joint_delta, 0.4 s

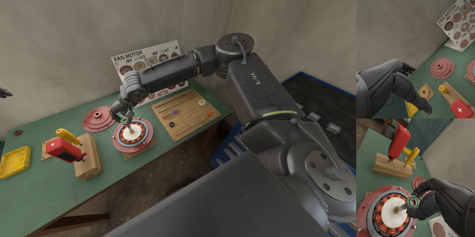R joints 99 27 -106 107 75 -43 32, 487 32 155, 0 0 -100, 56 83 0, 29, tips 13 19 104, 20 60 105, 5 61 105, -8 35 48, -18 34 43. L joints 147 61 -128 113 91 -67 49, 502 271 347, 0 0 -100, -100 0 0, 81, tips 13 10 103, 18 -89 104, 3 -90 105, -11 -90 102, -24 -88 86. Torso joints 710. Base. Camera 120 -33 564, 53 -27 -80, -46 -89 0

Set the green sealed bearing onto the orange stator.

R492500496503486503508485t501511498i499494499m500494499r500500500l501499501
